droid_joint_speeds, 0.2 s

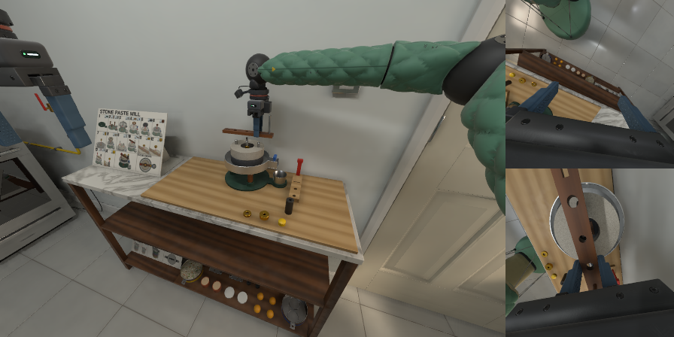R joints 117 22 -102 90 -65 89 -11, 781 28 234, -1 0 -100, 97 -25 -1, 29. L joints 156 74 -108 135 136 -110 66, 377 347 353, 0 0 -100, 0 100 0, 110. Torso joints 444. Camera 150 10 447, 86 5 -51, 6 -100 0

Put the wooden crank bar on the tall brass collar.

[-0.01, -0.01, 0.00, -0.02, -0.01, 0.00, -0.02, 0.82, 0.00, 0.00, 0.00, 0.00, 0.00, 0.00, 0.00, 0.00, 0.000]
